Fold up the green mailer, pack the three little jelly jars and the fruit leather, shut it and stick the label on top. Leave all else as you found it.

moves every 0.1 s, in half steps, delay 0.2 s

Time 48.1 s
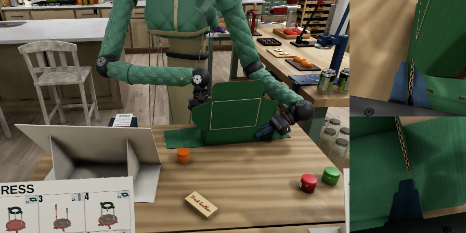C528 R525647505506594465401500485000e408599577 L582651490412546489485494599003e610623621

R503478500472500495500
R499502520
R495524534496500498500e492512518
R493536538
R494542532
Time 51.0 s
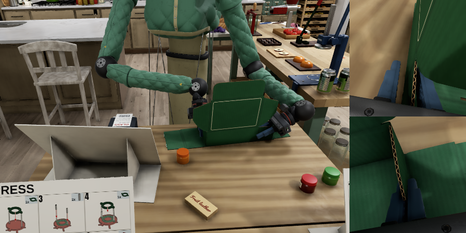C528 R527656496508584447401500485002e409602580 L583651490412546489485495599024e610623621

L507496505
L521494506503498500500
L550490509504496499500
L583486516509494498500
L606482519510492496500e544476499
L613482521512492495500e547474496
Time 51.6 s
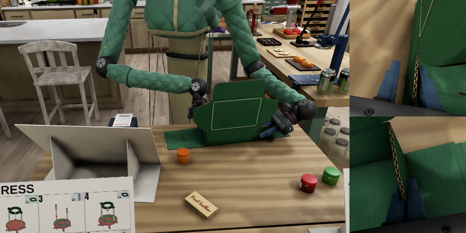C528 R527656496508584447401500485002e409602580 L590650491412547488483493598024e615620622

L599484510520486496476
L569488493533478495500
L526494478546470495500
L488498468557464495500
L458502473558464500500
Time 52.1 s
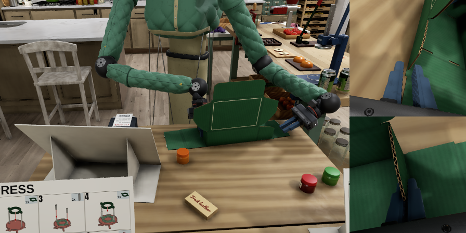C528 R527656496509584447401500485002e409601580 L613647492416552486469474591000e625615621

L442500482554464504500
L440500502549464505500
L452498524548462506500
L462498544551456504500
L472496556550452496500e473510561
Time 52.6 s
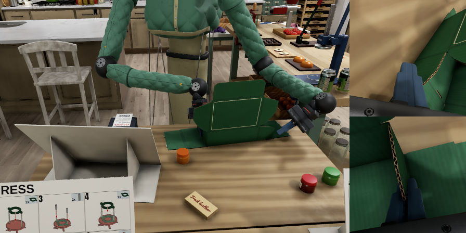C528 R527656496509584447401500485002e409601580 L602648488420558487446437555000e621617621

L476498558540452481500e477506571
L469498553528450465500e476502576
L462498541512454450500e475500572
L455498531498462440500e467502566
L452498521489472435500e460508548
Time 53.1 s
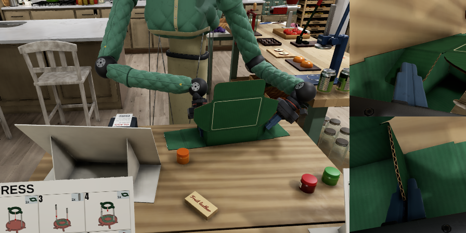C528 R527656496509584447401501484002e409601580 L595648501438575477422437503000e614618641

L444498509485478434500e458512528
L441498496484484439500e477512501
L439498482485490449500
L444496466488494462500
L456496453492496478500
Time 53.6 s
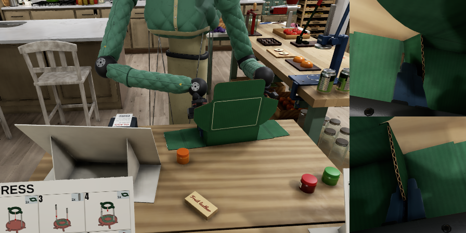C528 R527656496509584447401501484002e409602580 L581648503493591459402486487000e606621647

L469496450495498488500
L481498460
L492498475497500500500
L498496489
hold
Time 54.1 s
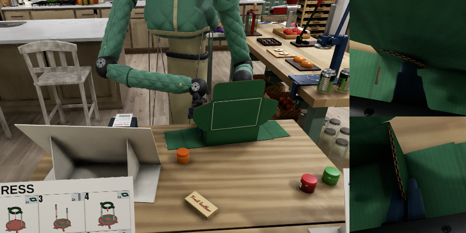C528 R527656496507584447401500486002e410602580 L573648493507589454401500485000e600626637

hold
hold
L502498506
L509498516
R501502504499498498500 L523500538
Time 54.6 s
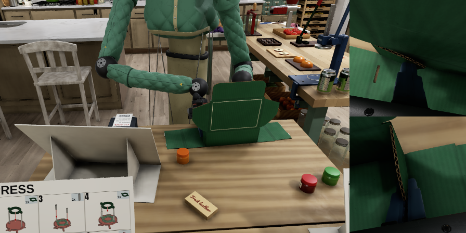C528 R527656496507584447401500486002e410602580 L573648492507588453401500485000e600626637

L539498557
L556496565503500500500
L571498566508500501500
L586500571518500503500
L591504574530500503500
